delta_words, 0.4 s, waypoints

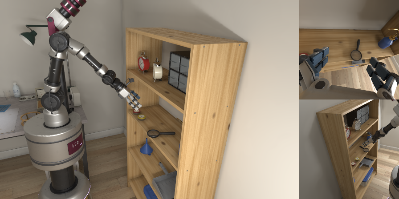R -52 562 1228, 71 70 8, 12 -1 -99, 120. Camera 1616, 1 40 92, 100 -3 0

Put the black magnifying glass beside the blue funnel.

R right 41 down 97 near 53 cw 10 tipleft 1 close 1
